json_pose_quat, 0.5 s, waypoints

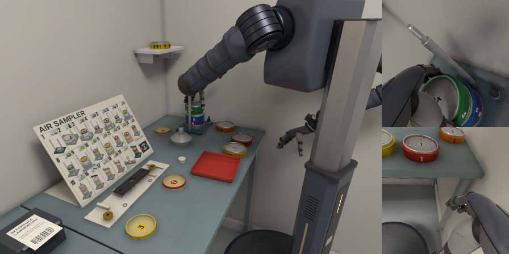R 150 -201 -13, -7 37 -93, 100 -3 -8, 96, tips 15 -12 123, 21 106 124, 4 106 125, -13 107 122, -28 104 102. L 617 -2 131, -5 0 -100, -100 5 5, 96, tips 15 2 125, 21 -110 120, 4 -113 121, -13 -111 119, -29 -108 100. Camera -404 827 572, 73 -56 -40, -61 -79 -1
{"right": {"position": [0.150, -0.201, -0.013], "rotation": [0.160, -0.708, -0.679, -0.106], "gripper": 0.096, "thumb": [0.015, -0.012, 0.123], "index": [0.021, 0.106, 0.124], "middle": [0.004, 0.106, 0.125], "ring": [-0.013, 0.107, 0.122], "little": [-0.028, 0.104, 0.102]}, "left": {"position": [0.617, -0.002, 0.131], "rotation": [0.018, 0.687, -0.726, -0.019], "gripper": 0.096, "thumb": [0.015, 0.002, 0.125], "index": [0.021, -0.110, 0.120], "middle": [0.004, -0.113, 0.121], "ring": [-0.013, -0.111, 0.119], "little": [-0.029, -0.108, 0.100]}}

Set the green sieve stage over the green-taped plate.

{"right": {"position": [0.150, -0.202, -0.013], "rotation": [0.160, -0.708, -0.680, -0.108]}, "left": {"position": [0.616, -0.002, 0.121], "rotation": [0.016, 0.688, -0.726, -0.018], "gripper": 0.083, "thumb": [0.014, -0.027, 0.126], "index": [0.020, -0.100, 0.122], "middle": [0.005, -0.100, 0.123], "ring": [-0.011, -0.102, 0.122], "little": [-0.028, -0.108, 0.100]}}
